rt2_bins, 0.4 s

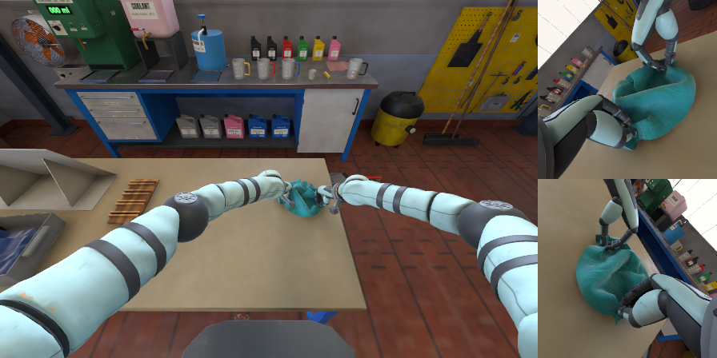R 562 -201 865, 1 1 -100, 86 52 2, 0, tips 13 37 102, 17 46 104, 4 44 103. L 577 -63 869, 0 0 -100, -87 49 0, 0, tips 14 -37 102, 17 -48 105, 3 -45 104. Base. Head 0 45. Camera 86 -2 1503, 69 0 -72, 0 -100 0

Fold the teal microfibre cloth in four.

0 130 133 157 125 130 112 255 128 128 128 128 127 127 128 128 128 128 139 158 129 128 143 255 128 128 128 128 128 128 128 128 128 128 128 128 128 128
